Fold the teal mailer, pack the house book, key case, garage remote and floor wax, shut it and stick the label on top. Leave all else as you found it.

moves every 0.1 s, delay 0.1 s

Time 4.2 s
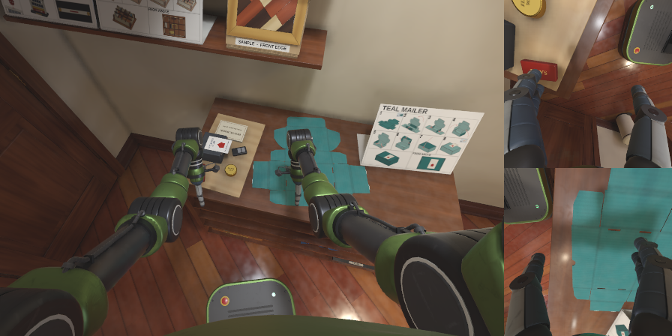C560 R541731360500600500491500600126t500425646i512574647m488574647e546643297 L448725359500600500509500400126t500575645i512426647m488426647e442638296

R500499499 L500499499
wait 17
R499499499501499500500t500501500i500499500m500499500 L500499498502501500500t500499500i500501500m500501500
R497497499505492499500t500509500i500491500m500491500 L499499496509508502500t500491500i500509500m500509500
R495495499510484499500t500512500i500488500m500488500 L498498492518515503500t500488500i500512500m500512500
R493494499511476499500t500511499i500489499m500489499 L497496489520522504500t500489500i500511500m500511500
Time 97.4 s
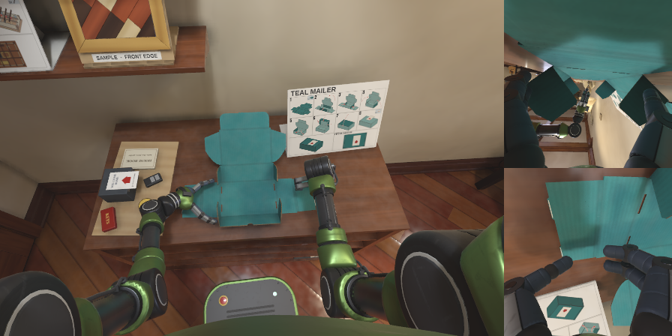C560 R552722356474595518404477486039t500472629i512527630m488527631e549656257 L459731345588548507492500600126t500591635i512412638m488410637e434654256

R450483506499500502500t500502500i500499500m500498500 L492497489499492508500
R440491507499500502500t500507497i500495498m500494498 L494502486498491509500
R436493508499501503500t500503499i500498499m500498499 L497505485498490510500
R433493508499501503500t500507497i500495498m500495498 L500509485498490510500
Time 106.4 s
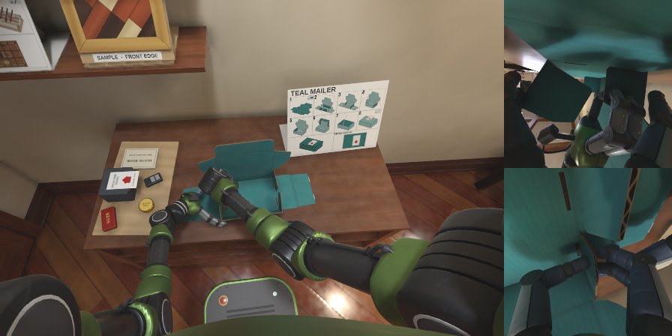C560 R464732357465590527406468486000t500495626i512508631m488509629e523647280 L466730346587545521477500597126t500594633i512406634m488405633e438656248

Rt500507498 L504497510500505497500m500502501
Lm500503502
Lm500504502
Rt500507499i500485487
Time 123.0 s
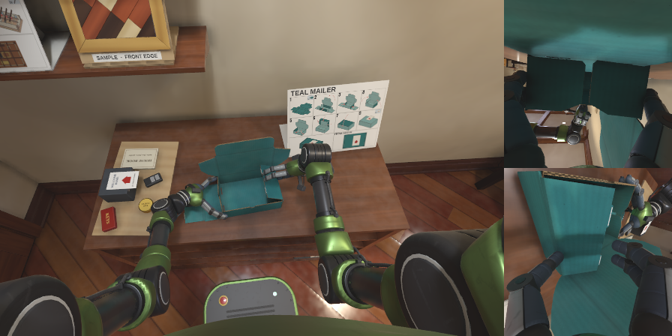C560 R519709360428569507432432472066t500455645i512538641m488538641e549655265 L469730350591541512487500599126t500588637i512413638m488410636e435654259

R505511506499498506500t500498500i500490493m500490493 Lt500499501
R505515504499498507500t500500499i500501501m500501501 Lt500499501
R505518503498497510500t500505495i500499499m500499499 Lt500499500i500501500m500502501
R505517502498498510500t500508495 Lt500499500
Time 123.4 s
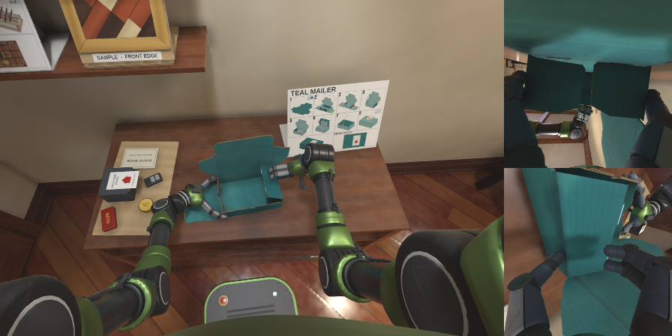C560 R520714362423564504438427472054t500459644i512530632m488530632e550654269 L470730350591541512487500599126t500591635i512411638m488407635e436654259

R505517501499498509500t500506496i500498498m500498498
R504517500t500502497 Lt500495504i500503502m500504503
R502515500t500501498i500499500m500499500 Lt500492505m500505503
R500512500501501497500t500501498i500499500m500499500
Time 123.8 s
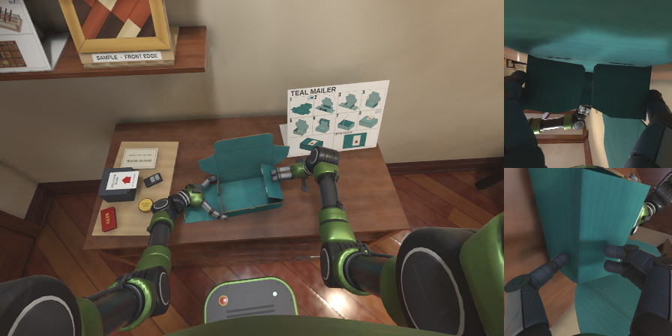C560 R522718362418558502444422471047t500465639i512528630m488528630e551654271 L470730350591541512487500599126t500591635i512412638m488408635e435654259

R498510500501502492500i500498500m500498500 Lt500494503
R497508500502503487500t500501499
R496506500503504482500t500501499 Li500503502
R496506499504505479500t500501499i500498500m500499500 Lt500497502i500502501m500503502
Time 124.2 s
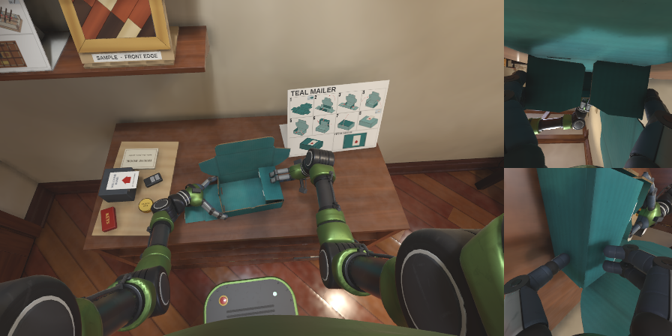C560 R521722362424565504437428472044t500466638i512528630m488527630e550654271 L470730350591541512487500599126t500589636i512412638m488409635e436654259

R496506500505506478500t500500498i500498500
R496507499505506478500t500500499m500499500 Lt500498501i500501500m500502501
R497509500505506477500t500500499i500498500 Lt500499501m500501501
R497512500504506478500t500501499i500498500m500499500
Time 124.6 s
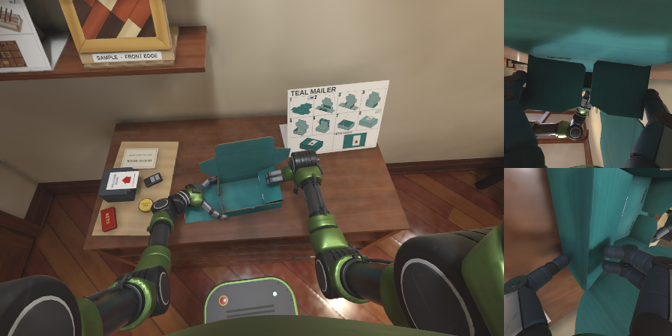C560 R521724363443581511419447474043t500466636i512527630m488526630e548654267 L470730350591541512487500599126t500589636i512412638m488409635e436654259

R498515500504506478500 Lt500497502i500501501m500502501
R498517500504505481500t500501499i500498500m500499500
R499519500504504483500t500500499i500498500 Lt500494503i500503501m500504502
R499521500503503487500t500500499
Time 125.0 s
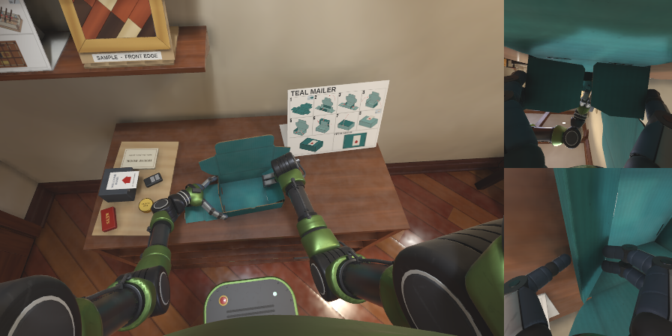C560 R520730363465592518408469477041t500468635i512526629m488525630e545654267 L470730350591541512487500599126t500590636i512412638m488408635e436654259

R500522500502502491500i500498500m500499500 Lt500497502i500504503m500503502
R500518499501502494500t500501499i500498500 Lt500497502i500505503m500504503
R500511499i500498500 Lt500494503i500506504m500506504
Rt500502499i500497500m500499500 Lt500496503i500503502m500505503
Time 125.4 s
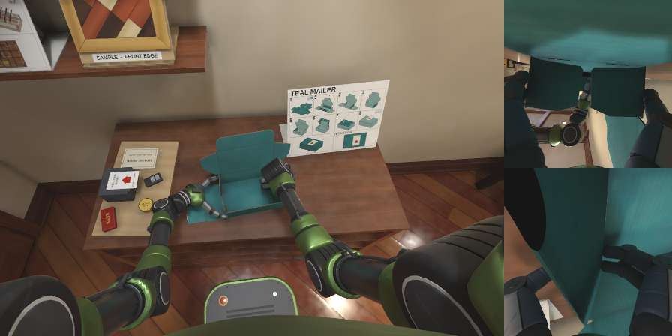C560 R520736363475595520404479480040t500468634i512525629m488524630e543654270 L470730350591541511487500599126t500588637i512414639m488408635e436654259

Rt500502498i500497500m500498500 Lt500497502i500502501
Rt500503498i500497500 Lt500499501i500501500m500503502
Rt500504497i500496499m500497499 Lt500499500i500500499
Rt500505497m500497499 Lt500500499m500502501
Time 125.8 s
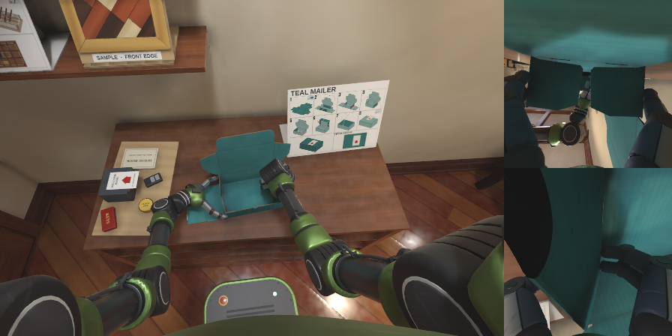C560 R520737363476595520404480480037t500469632i512524630m488522630e543653270 L470730350591541511487500599126t500588637i512414639m488409636e436654259

Rt500505497i500496499m500497499
Rt500506497i500495499m500497499 Lt500501500i500500501
Rt500508495i500492499m500493499 Lt500498501m500504502
Rt500509496 Lt500495503i500503502m500506503
